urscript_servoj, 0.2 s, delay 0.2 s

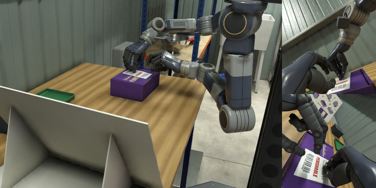R joints 43 66 -89 88 93 -46 -44, 509 -38 868, 15 19 -97, 23 95 22, 0, tips 13 45 118, 23 48 125, 3 48 124, -12 51 122, -27 53 109. L joints -12 -7 -49 100 -97 -62 96, 423 -33 901, 85 -7 -52, -53 -16 -83, 19, tips 16 -30 124, 24 -64 125, 6 -63 125, -10 -40 66, -22 -39 59. Torso joints 539. Base. Camera 34 1143 1280, 32 -87 -38, -93 -36 6
servoj([0.7536, 1.1529, -1.5572, 1.5377, 1.6256, -0.8068, -0.7694]) # right
rq_move(255) # right
set_thumb([0.013, 0.045, 0.118]) # right
set_index([0.023, 0.048, 0.125]) # right
set_middle([0.003, 0.048, 0.124]) # right
set_ring([-0.012, 0.051, 0.122]) # right
set_little([-0.027, 0.053, 0.109]) # right
servoj([-0.2081, -0.1144, -0.8503, 1.7462, -1.7009, -1.0809, 1.6796]) # left
rq_move(205) # left
set_thumb([0.016, -0.030, 0.124]) # left
set_index([0.024, -0.064, 0.125]) # left
set_middle([0.006, -0.063, 0.125]) # left
set_ring([-0.010, -0.040, 0.066]) # left
set_little([-0.022, -0.039, 0.059]) # left
set_torso([0.539])
set_base([0.000, 0.000, 0.0000])

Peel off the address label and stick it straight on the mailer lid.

servoj([0.7494, 1.1457, -1.5668, 1.5240, 1.6187, -0.8073, -0.7788]) # right
set_thumb([0.011, 0.042, 0.119]) # right
set_index([0.025, 0.051, 0.126]) # right
set_middle([0.003, 0.049, 0.125]) # right
set_ring([-0.012, 0.052, 0.122]) # right
servoj([-0.2064, -0.1077, -0.8502, 1.7435, -1.6938, -1.0798, 1.6771]) # left
rq_move(204) # left
set_thumb([0.015, -0.030, 0.124]) # left
